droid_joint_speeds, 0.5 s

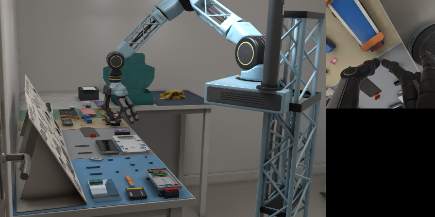R joints 26 58 42 100 -55 44 -146, 743 40 857, 1 -1 -100, -98 -18 -1, 3, tips 0 -14 176, 30 104 172, 0 12 178, -30 106 171. Torso joints 573. Base. Camera -504 1652 1336, 50 -84 -21, -85 -52 3

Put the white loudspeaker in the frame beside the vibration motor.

[0.00, -0.01, 0.00, 0.01, 0.00, 0.00, 0.00, 1.00, 0.000, 0.000, 0.000, 0.000, -0.013, 0.006, 0.000, 0.000, 0.000, 0.000, -0.013, 0.007, 0.000, 0.000, 0.000, 0.000]
